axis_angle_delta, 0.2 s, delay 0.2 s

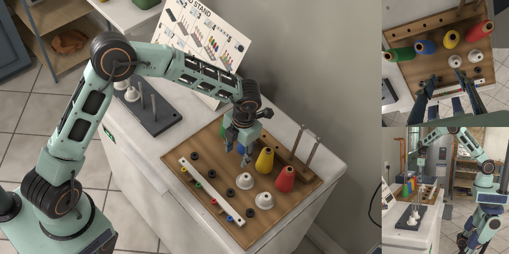R 519 -179 136, 0 0 -100, -9 -100 0, 58. Base. Camera -35 -553 1209, 40 42 -82, 72 -70 -1

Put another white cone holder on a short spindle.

position: 0.2 -4.5 -4.9; rotation: -0.63 -0.77 -0.09 0.4
base: 0.0 0.0 0.0
